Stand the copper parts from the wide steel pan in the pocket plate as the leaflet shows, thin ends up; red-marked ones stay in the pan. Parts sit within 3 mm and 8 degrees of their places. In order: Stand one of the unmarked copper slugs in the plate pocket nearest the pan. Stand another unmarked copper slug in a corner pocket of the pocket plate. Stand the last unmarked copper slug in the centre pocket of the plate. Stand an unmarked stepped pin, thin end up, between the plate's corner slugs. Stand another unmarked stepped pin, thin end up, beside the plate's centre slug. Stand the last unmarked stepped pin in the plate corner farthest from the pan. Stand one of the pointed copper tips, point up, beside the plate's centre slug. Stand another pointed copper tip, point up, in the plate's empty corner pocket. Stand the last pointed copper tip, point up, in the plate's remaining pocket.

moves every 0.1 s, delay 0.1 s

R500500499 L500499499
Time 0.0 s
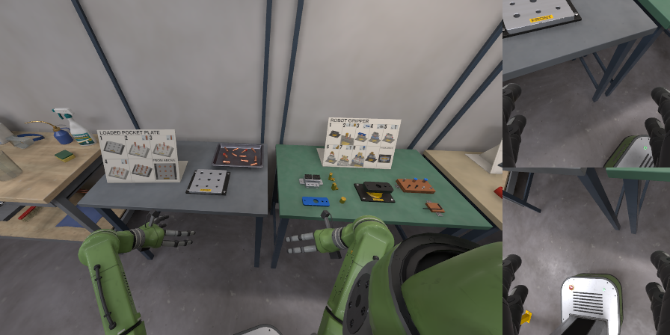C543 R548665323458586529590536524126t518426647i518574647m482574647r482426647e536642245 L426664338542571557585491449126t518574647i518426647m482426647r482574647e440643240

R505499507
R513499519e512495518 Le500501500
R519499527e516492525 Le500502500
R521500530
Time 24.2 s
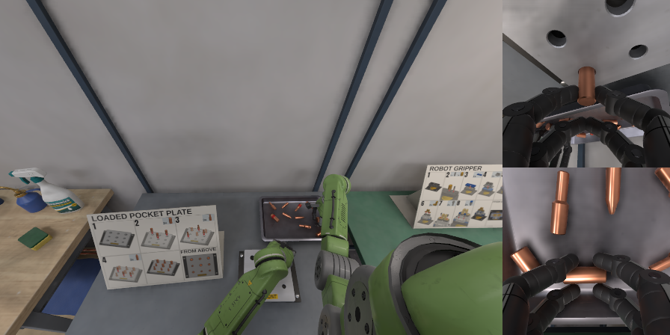C543 R578691361500600500498500600013t518485646i518515646m482514647r482485647e553633288 L529681323530582548416499554011t518514646i518486646m482495645r482505645e457648240

R493497500t500497500i500503500m500503500r500497500 L499502498
R496491500t500494500i500506500m500507500r500494500 L499501499
R498485499501498500500i500506500m500506500
R499480500504487500500r500496500
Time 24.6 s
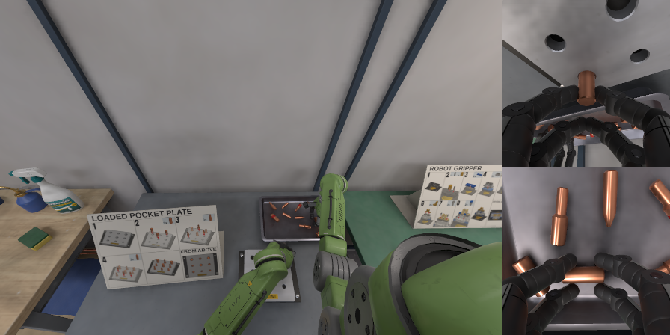C543 R576690361500600500498500600018t518482647i518517646m482517647r482483647e552632288 L529682323530582548416499554011t518514646i518486646m482495645r482505645e457648240

R499480501507476499500 L499499498
R500483502510468498500
R499487501511464497500
R499489501511463495500
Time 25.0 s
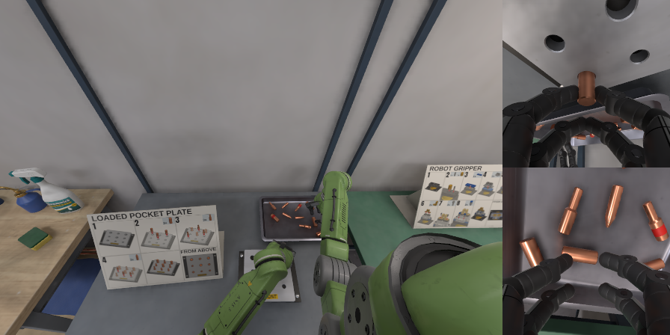C543 R575683363500600509469491595025t518479647i518521646m482521647r482479647e551633284 L529682323530582548416499554011t518514646i518486646m482495645r482505645e457648240

R500489501511463493500
R501490500512464492500
R501492499512464491500
R501496497512464489500
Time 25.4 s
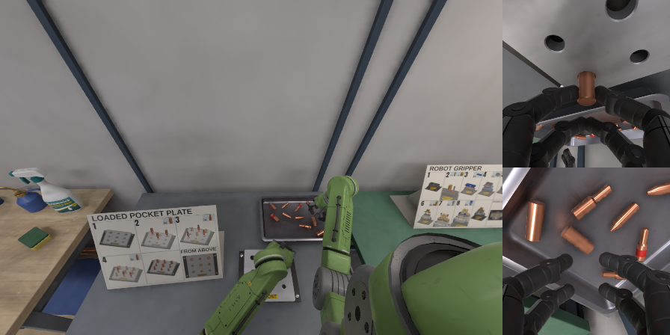C543 R576678364500597526425483564025t518479647i518521646m482521647r482479647e550637277 L529682323530582548416499554011t518514646i518486646m482495645r482505645e457648240

R500501497512465488500
R498506497512466486500
R497509497511469486500
R497511497507479490500
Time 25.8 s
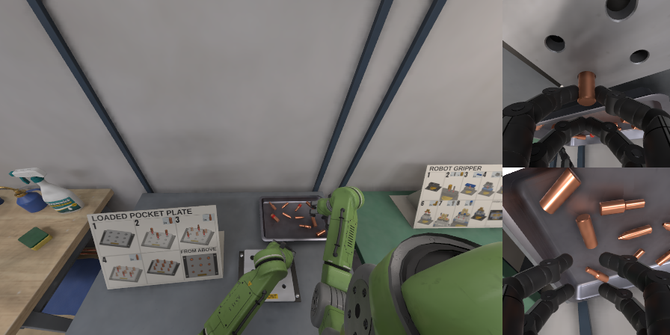C543 R576679364499591541402491517025t518479647i518521646m482521647r482479647e548642269 L529682323530582548416499554011t518514646i518486646m482495645r482505645e457648240

R498511498503490495500
R499507499
R499502499501500500500
hold
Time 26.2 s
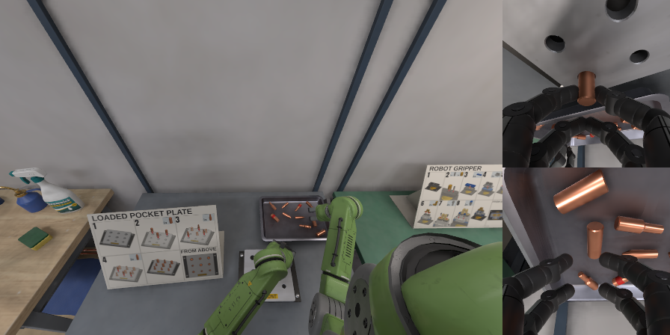C543 R575683364499589546400500497025t518479647i518521646m482521647r482479647e546645265 L529682323530582548416499554011t518514646i518486646m482495645r482505645e457648240

hold
R497500500 Lt500485493i500520492m500519490r500481490
R496501503 L499500499t500495498i500507498m500507497r500493497
R494503505 Lt500501500i500499500m500499500r500501500
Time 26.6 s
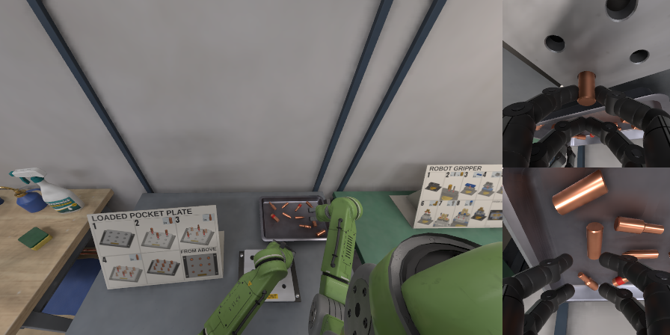C543 R575683364499588547400500498025t518479647i518521646m482521647r482479647e546645265 L529682323530582548416499554011t518514646i518486646m482495645r482505645e457648240

R494504505 Lt500501500m500499500r500501500
R494506503 Lt500502500i500499500m500499500r500501500
R495507502 Lt500502500i500499500m500498500r500502500
R497508501 Lt500506500i500495500m500493500r500507500
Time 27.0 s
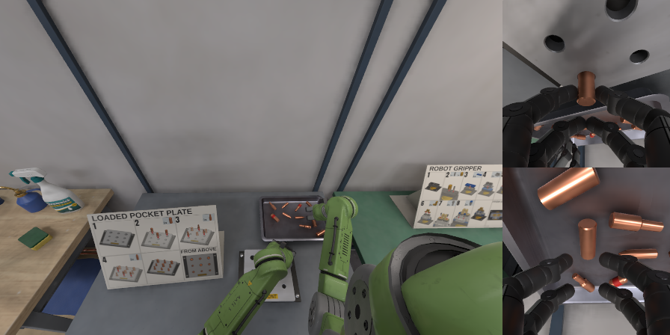C543 R573685366499588547400500498025t518479647i518521646m482521647r482479647e546645266 L529682323530582548416499554016t518516646i518484646m482493646r482507646e457648240

R499508499 Lt500507500i500492500m500488500r500512500
R500507499 L500495499t500504500i500494500m500489501r500511501
R500505499t500503500i500497500m500497500r500503500 L500491499i500498500m500492501r500508501
R499503499t500505500i500495500m500494500r500506500 L500484499t500499500i500501500
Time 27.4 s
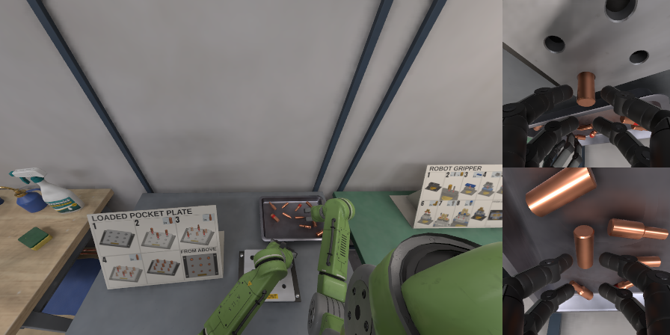C543 R572689366499588547400500498025t518479647i518521646m482521647r482479647e546645266 L529682323530582548416499554029t518522646i518478646m482483646r482517646e457648240

R499502499 L499478499
Rt500505500i500495500m500494500r500506500 L499472503
Rt500505500i500495500m500494500r500506500 L498470507m500499500r500501500
Rt500502500i500495500m500494500r500506500 L497472512
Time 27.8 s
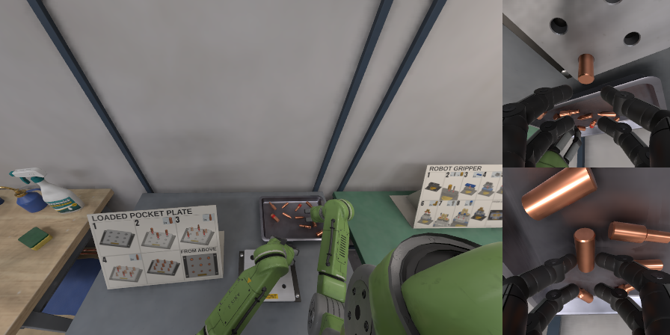C543 R572690367499588547400500498016t518484647i518517646m482515647r482485647e546646266 L529674324530582548416499554027t518522646i518478646m482479647r482521647e459647242

Rt500499500i500500499m500494500r500506500 L497478514
Rm500494500r500506500 L497485513
Rt501502499i500499499m500496499r500504499 L497490510
Rt501509497i500487496m500490495r500510495
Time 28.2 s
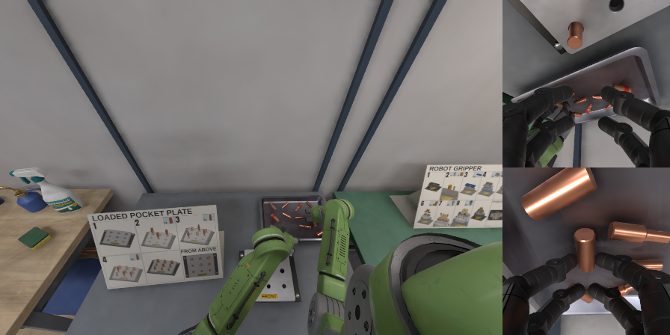C543 R572690367499588547400500498015t518485647i518517646m482508647r482492647e546646266 L528665329530582548416499554027t518522646i518478646m482479647r482521647e462644247

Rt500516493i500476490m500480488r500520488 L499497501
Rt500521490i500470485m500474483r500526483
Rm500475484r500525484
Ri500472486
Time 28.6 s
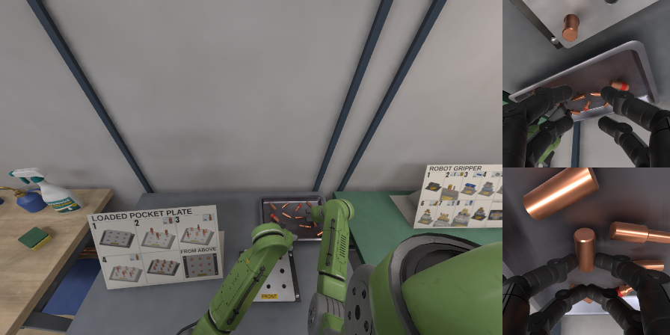C543 R572690367499588547400500498011t518487646i518514646m482505645r482495645e546646266 L528664331530582548416499554027t518522646i518478646m482479647r482521647e463644248

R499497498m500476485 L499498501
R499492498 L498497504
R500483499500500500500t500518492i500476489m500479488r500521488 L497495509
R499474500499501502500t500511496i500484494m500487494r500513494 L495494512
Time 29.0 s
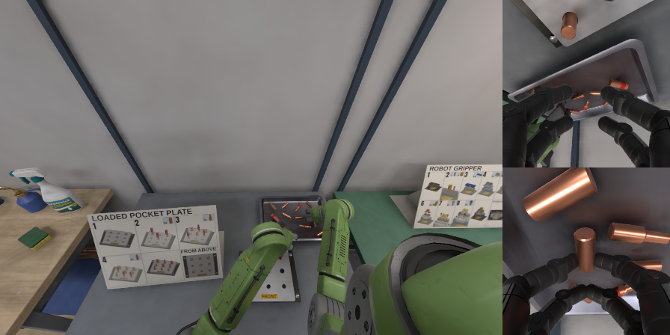C543 R572689366499588547400500498011t518487646i518514646m482505645r482495645e546645266 L528663332530582548416499554027t518522646i518478646m482479647r482521647e463643248

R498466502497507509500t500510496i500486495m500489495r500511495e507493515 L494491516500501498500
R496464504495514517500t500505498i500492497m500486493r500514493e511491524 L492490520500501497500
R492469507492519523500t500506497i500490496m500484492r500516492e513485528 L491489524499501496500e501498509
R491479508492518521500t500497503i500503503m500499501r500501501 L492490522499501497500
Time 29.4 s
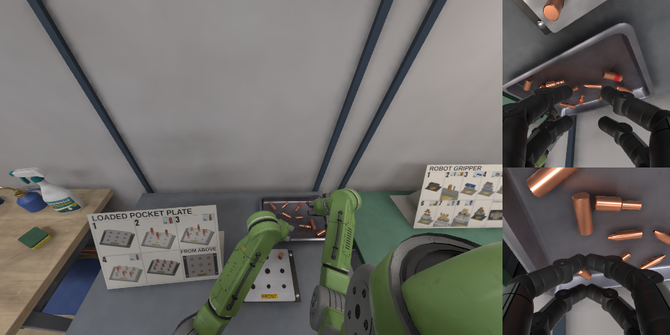C543 R571677367493589544401488508000t518494644i518506643m482505645r482495645e548643271 L526660339532582548416501554027t518522646i518478646m482479647r482521647e464642253

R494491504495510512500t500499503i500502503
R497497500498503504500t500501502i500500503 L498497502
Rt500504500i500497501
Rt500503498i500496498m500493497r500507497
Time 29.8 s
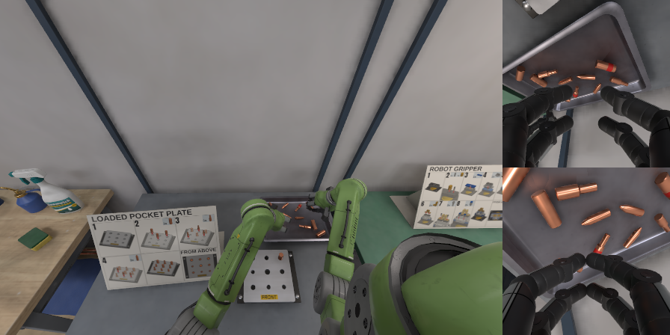C543 R569673369482590540408471525000t518492647i518508646m482507647r482493647e551639276 L524658344535582546417504555027t518522646i518478646m482479647r482521647e464641256

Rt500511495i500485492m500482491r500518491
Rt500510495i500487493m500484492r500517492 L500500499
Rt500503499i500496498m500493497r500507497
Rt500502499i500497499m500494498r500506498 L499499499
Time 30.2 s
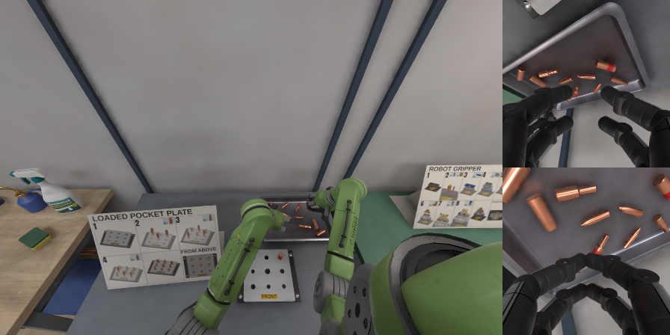C543 R569672369482590539408471525000t518495646i518506646m482505647r482495647e551639277 L524658344535581547417504555027t518522646i518478646m482479647r482521647e464641257

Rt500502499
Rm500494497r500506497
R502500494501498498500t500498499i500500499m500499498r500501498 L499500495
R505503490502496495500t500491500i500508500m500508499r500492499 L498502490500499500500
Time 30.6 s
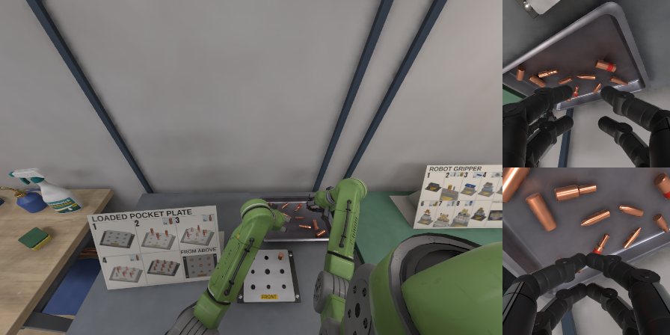C543 R569672369482590539408471525000t518494646i518507646m482506647r482494647e551639276 L524658344535582547417504555027t518522646i518478646m482479647r482521647e464641257

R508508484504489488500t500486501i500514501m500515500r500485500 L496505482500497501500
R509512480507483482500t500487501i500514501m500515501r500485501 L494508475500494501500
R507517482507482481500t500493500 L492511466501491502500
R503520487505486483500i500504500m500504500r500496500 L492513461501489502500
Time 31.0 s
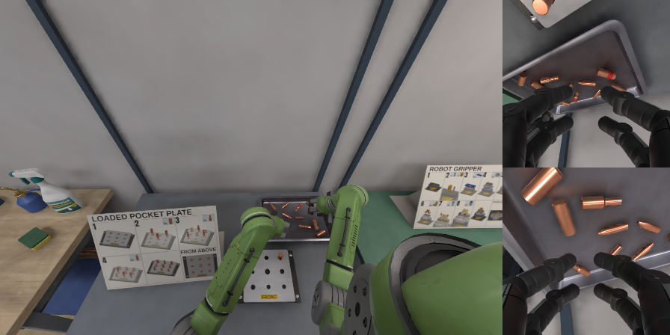C543 R572676364490590542402484510021t518481647i518518647m482518647r482482647e548643269 L522660338532582548414503551027t518522646i518478646m482479647r482521647e462643251

R500518493503492489500i500501500 L492513462501490502500
R499514497 L493511467500492501500
R500507500m500499500r500501500 L495508476500495501500
R500502500500500500500 L496506484
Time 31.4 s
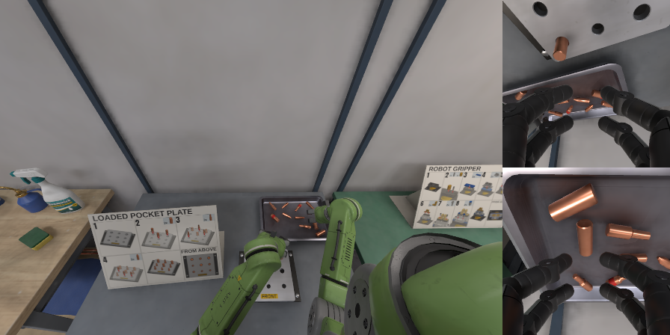C543 R573683361498589546400500496026t518479646i518522647m482522647r482478647e546646264 L519665324523582553408501539027t518522646i518478646m482479647r482521647e457646240

L498503491
L499500495
hold
L499500499
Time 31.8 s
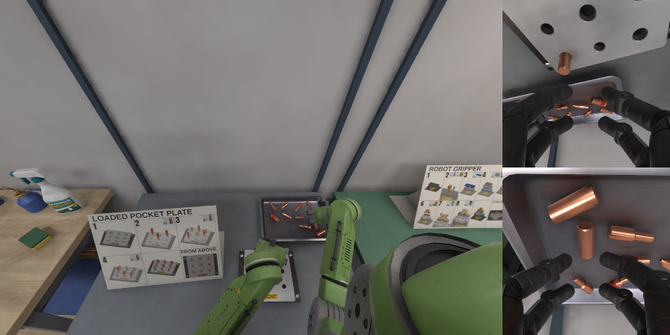C543 R573684361498589546400500496026t518479646i518522647m482521647r482479647e545646263 L518667319522582553407500537027t518522646i518478646m482479647r482521647e454647237

hold
R499501501
R499503503
R498505506500499500500
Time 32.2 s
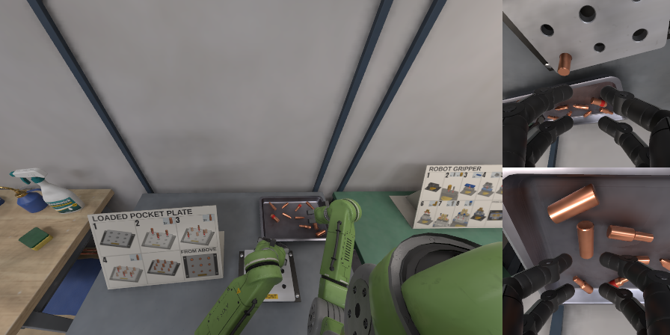C543 R573684361498589546400500496026t518479646i518522647m482521647r482479647e546646263 L518667319522582553407500538027t518522646i518478646m482479647r482521647e454647237

R498506506
R499509504
R499510501
R499509499
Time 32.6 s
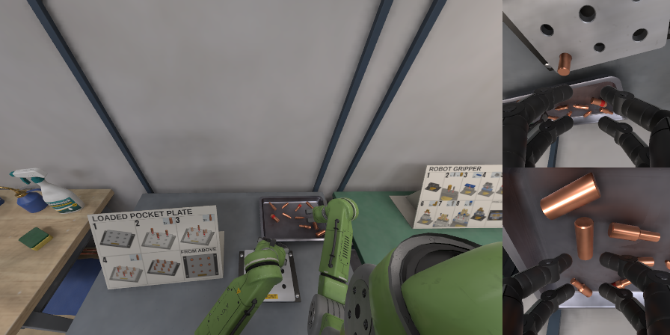C543 R573687364498589546400500495026t518479646i518522647m482521647r482479647e546646265 L518667319522582553407500538027t518522646i518478646m482479647r482521647e454647237

R499506499t500502500i500497500m500497500r500503500 L499499498
R499504499t500504500i500494500m500495500r500505500
R499503499t500504500m500495500r500505500
Rt500504500i500494500m500495500r500505500
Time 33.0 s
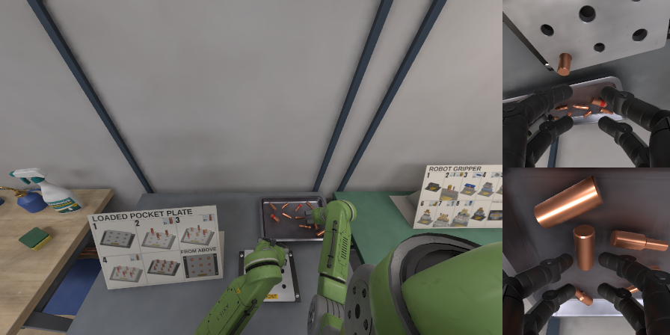C543 R573690364498589546400500495022t518481646i518519647m482519647r482481647e546647265 L518667319522582553407500538027t518522646i518478646m482479647r482521647e454647237

R500501498t500504500i500495500m500495500r500505500
Rt500504500i500495500m500495500r500505500
Rt500499500i500499500m500494500r500506500
Rm500494500r500506500
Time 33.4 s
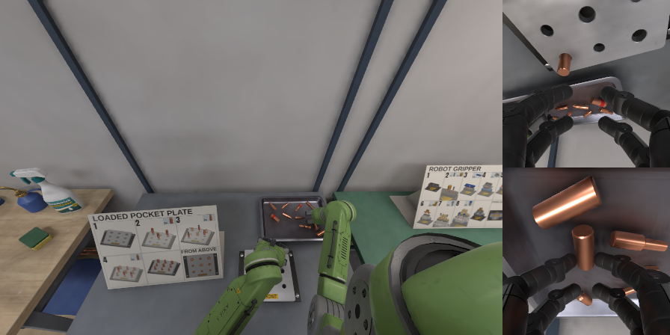C543 R573690365497589546400500495015t518484647i518516647m482513647r482487647e546647265 L518667319522582553407500538027t518522646i518478646m482479647r482521647e454647237

Rm500494500r500506500
Rt500501500m500497500r500503500
Rt500508497i500488495m500490495r500510495
Rt500515494i500477490m500481489r500520489
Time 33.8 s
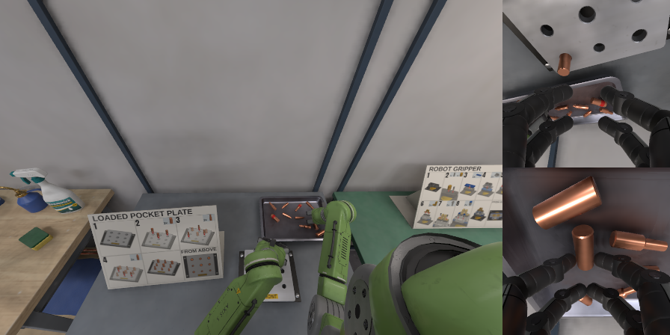C543 R573690364497589546400500495016t518483647i518516647m482507647r482493647e546647265 L518667319522582553407500538027t518522646i518478646m482479647r482521647e454647237

Rt500520491i500470485m500473483r500527483
Ri500472486m500475484
R500497499t500520491m500475484 L500498502
R500493499 L499497505
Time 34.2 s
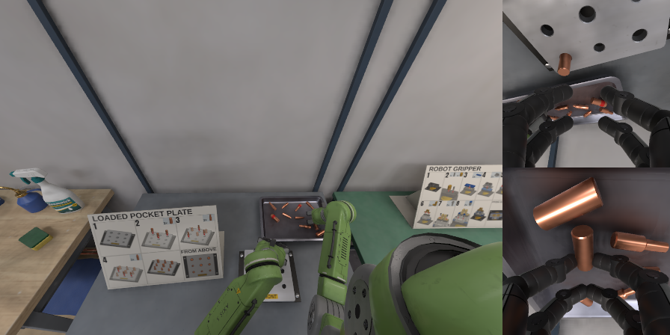C543 R573690364498589546400500495011t518485646i518513646m482505645r482495645e546647265 L518667319522582553407500538027t518522646i518478646m482479647r482521647e454647237

R500484499t500518492i500475488m500477487r500523487 L498495510
R499475499500501502500t500511495i500483492m500485492r500515492 L498492515500500499500
R497466501498507508500t500509496i500485494m500488494r500512494 L497490522500501498500
R496462504495514516500t500512495i500482492m500485492r500515492 L496488527499503497500
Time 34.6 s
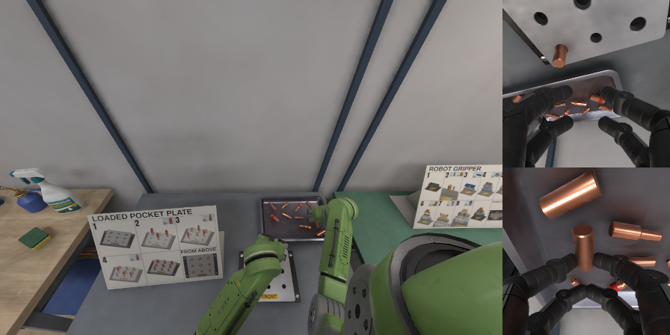C543 R573685364497589546400499495011t518486646i518513646m482505645r482495646e546646266 L518665324522582553407500538027t518522646i518478646m482479647r482521647e456646239

R492467508492519522500t500514494i500480491m500482490r500518490 L496486530499504496500
R488476511490522526500t500516493i500477489m500479488r500521488 L496486532499504496500
R484484512488524527500t500518491i500475487m500477486r500523486 L495486533499505496500
R481490512485524526500t501520490i500472485m500475484r500526484 L495485533500505495500
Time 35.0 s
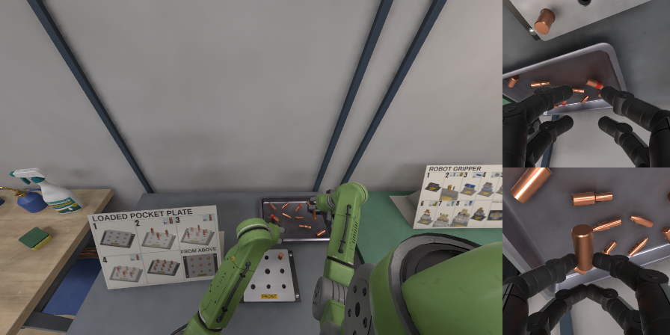C543 R569673367483590540406473521011t518485646i518513646m482505645r482495645e551640275 L517660336528582550409505542027t518522646i518478646m482479647r482521647e460644248

R478494512483524525500m500475485 L495485532500505495500
R477496513483523524500 L495485532499505495500
R477498512481523523500 L495485532499505495500
R476499511479523522500 L495486532500504495500
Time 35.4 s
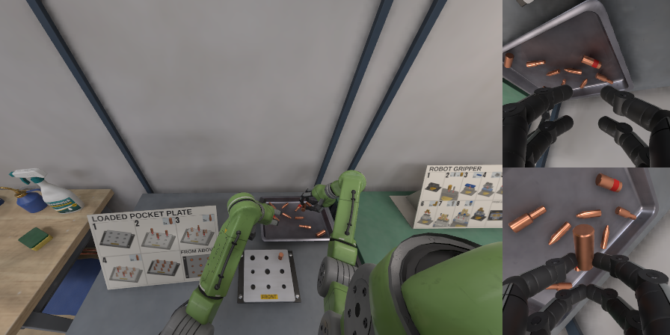C543 R561670372462588529434452558011t519486646i518513646m482505645r482495645e555633285 L516654350537580546413512549027t518522646i518478646m482479647r482521647e462639259

R476498511478522521500 L495486532500504495500
R475499511477522520500 L495485533499505495500
R474498510475521518500 L495485533499505495500
R473498510474520517500 L496486533500504495500
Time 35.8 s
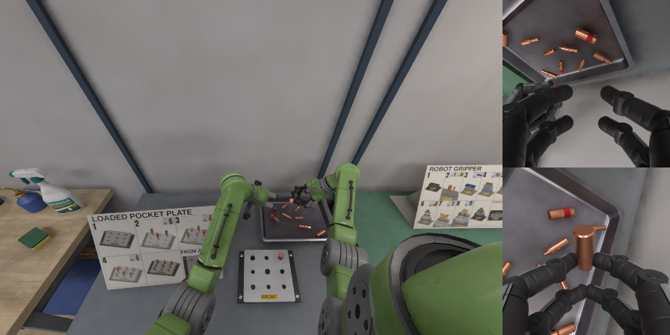C543 R550670377444581518471461588011t519486646i518513646m482505645r482495645e557625294 L514649364546578542418519554027t518522646i518478646m482479647r482521647e462633271

R471497510473519516500 L497489531500504496500
R469496510473517515500e501484527 L499491530500503497500
R467495508480512511500 L502498525500502498500
R469495506488507506500 L506504519
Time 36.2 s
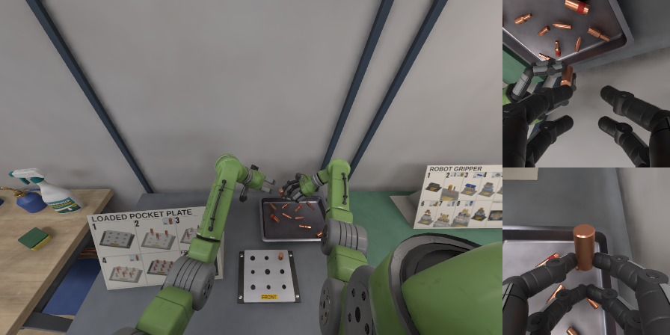C543 R538669382429570505503495600011t519486646i518513646m482505645r482495645e558618305 L514644378553576539423524559027t518522646i518478646m482479647r482521647e462625284

R475494503495503502500 L507506511501500499500
R483495500 L506506504
R491497498 L503504499
L501501498
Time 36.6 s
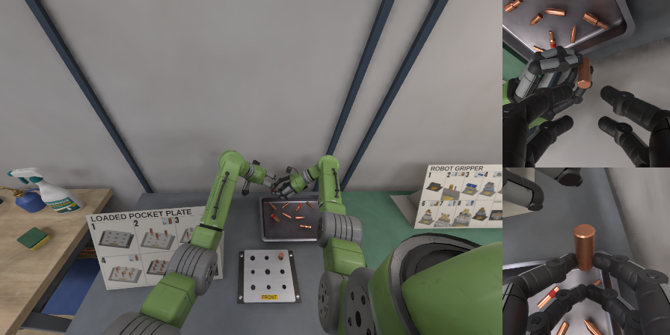C543 R528667383426567502509507599011t519486646i518513646m482505645r482495645e555615307 L516646384554575538424525559027t518522646i518478646m482479647r482521647e463621288

R499499499500500501500
hold
hold
L501503501
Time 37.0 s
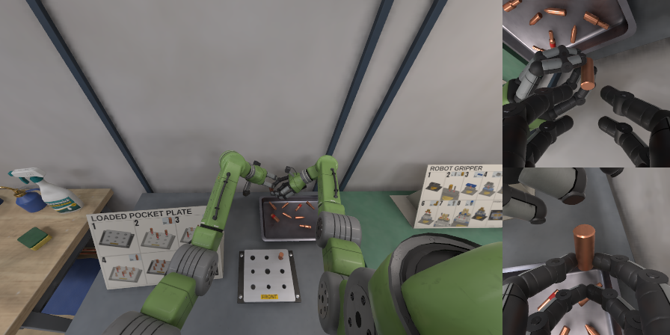C543 R527667384425566502509507599011t519486646i518513646m482505645r482495645e555616308 L517647384554575538423525559027t518522646i518478646m482479647r482521647e463621288

Rt499519491i501472486 L504507502500500499500
Ri501472486 L507511504
Ri501472486 L507512505499500499500
Ri501472485 L507511505
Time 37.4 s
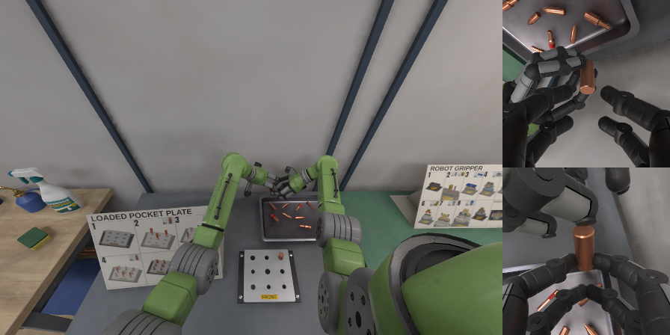C543 R527667384425566502509507599011t518486646i518513646m482505645r482495645e555616308 L519650385555575538424526559027t518522646i518478646m482479647r482521647e464621289

Ri501472485 L505508503t500498500i500502500m500503500r500497500
Ri501472485 L504505501t500496500i500504500m500505500r500495500
Ri501472485 L502502500i500504500m500505500r500495500
Ri501472485 Lt500496500i500504500m500505500r500495500
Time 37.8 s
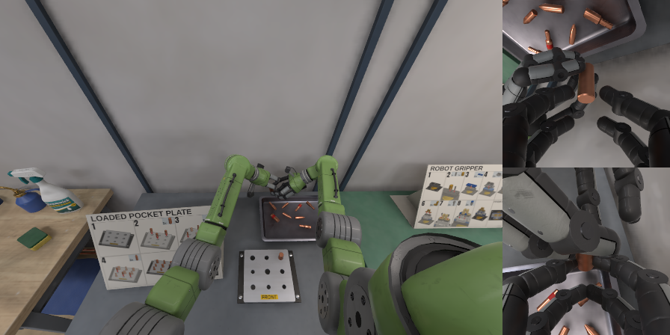C543 R527667384425566502509507599011t518486646i518513646m482505645r482495645e555616307 L521654387555575537424527559024t518520646i518480646m482481647r482519647e465620290

Ri501472485 Lt500496500i500504500m500505500r500495500
Ri501472485 Lt500496500i500504500m500505500r500495500
Lt500496500i500505500m500505500r500495500
Lt500501500i500499500m500505500r500495500
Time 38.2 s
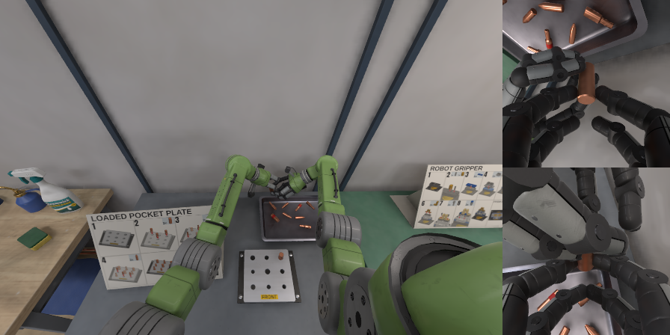C543 R527667384425566502509507599011t518486646i518513646m482505645r482495645e555616308 L522654388555575537424526559015t518515646i518484647m482487647r482513647e465619291

Li500499500m500505500r500495500
Lm500505500r500495500
Lt500499499i500502499m500501499r500499499
Lt500491497i500513495m500511495r500489495
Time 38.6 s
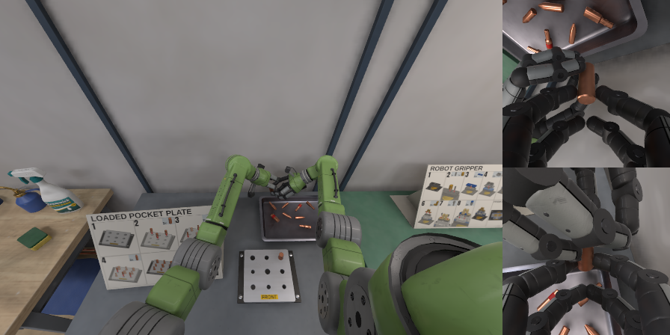C543 R527667384425566502509507599011t518486646i518513646m482505645r482495645e555616307 L522654388555575537424526559017t518516647i518483647m482492647r482508647e465619290

Lt500484493i500524489m500521488r500479488
L499499499t500480491i500529485m500527484r500473484
hold
Rt500515494i501478490m500481489r500520489 Lm500525485r500475485
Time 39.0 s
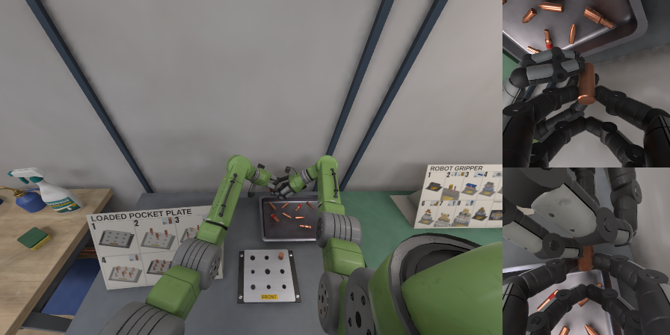C543 R527667384425566502509507599011t518486646i518513646m482505645r482495645e555616307 L522654388555575537424526559011t518514646i518486646m482495645r482505645e465619291

Rt500505498i500492497m500493497r500507497
R500498498t500499500i500501500m500501500r500499500
Rt500499500i500501500m500501500r500499500
Rt500498500i500501500m500501500r500499500
Rt500498500i500501500m500502500r500498500
R500498498t500494500i500505500m500507500r500493500
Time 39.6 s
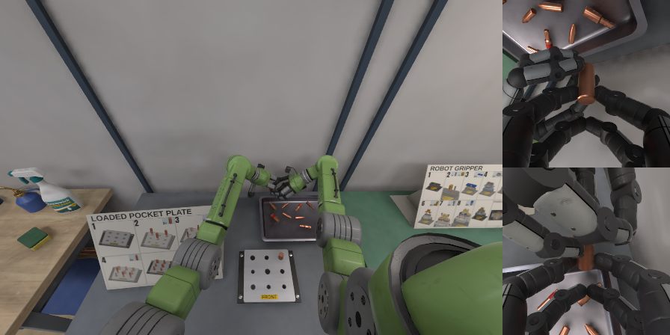C543 R527667384425566502509507599016t518483646i518515647m482507646r482493646e555616307 L522654388555575537424526559011t518514646i518486646m482495645r482505645e465619291

R505494498t500494500i500507499m500513500r500487500 L495498498
R511490497501500499500i500505500m500512501r500488501 L489498497
R524488492504497498500t501500500 L481498492
R534490486508492495500t501502501i500498501m500498501r500503501 L477498485501499500500
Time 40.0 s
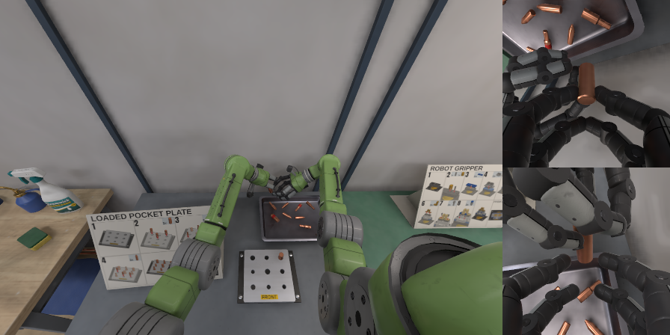C543 R529665383426567502509507599028t518477646i518521646m482518646r482482646e556615307 L520654387555575537424526559011t518514646i518486646m482495645r482505645e464620290

R535494484515485491500t500504500i500495500r500505500 L479500472501497502500
R530499483520478488500t500505500i500495500m500495500r500506500 L483503462500495503500
R525502484522474487500t500505500i500494500m500494500r500506500 L488504456500494505500
R522503486522472486500t500505500i500495500m500494500r500505500 L491505455500494506500
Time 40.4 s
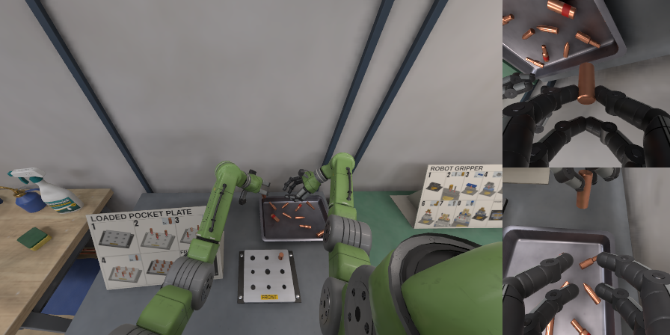C543 R543663378433574502490488599021t518481647i518518647m482516647r482485647e559615303 L511655378552576540421524556011t518514646i518486646m482495645r482505645e460629280

R520504487520471485500t500505500i500494500m500495500r500506500 L493506455501493506500
R519503487519470485500t500505500i500494500m500494500r500506500 L493507456501493506500
R517503486517470486500t500505500i500494500m500494500r500506500 L493506455500493506500
R517503485516469486500t500505500i500494500m500494500r500505500 L493505455500493506500
